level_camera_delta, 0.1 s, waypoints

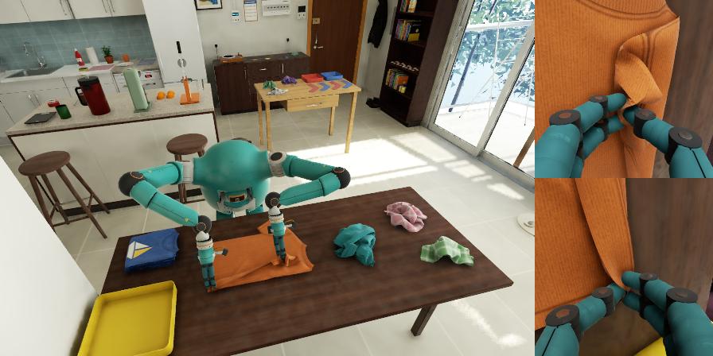R -260 931 626, 9 86 -50, 18 -51 -84, 0, tips 0 -7 146, 12 6 147, -12 5 147. L 19 925 749, 11 88 -47, 18 -48 -86, 0, tips 0 7 146, 12 -6 147, -12 -5 147. Base. Camera 959, -3 58 82, 100 5 0

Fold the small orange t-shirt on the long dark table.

R499500504520500504531t500483500i500517500m500517500 L500499504507500502526t500514500i500486500m500484500 B500500500
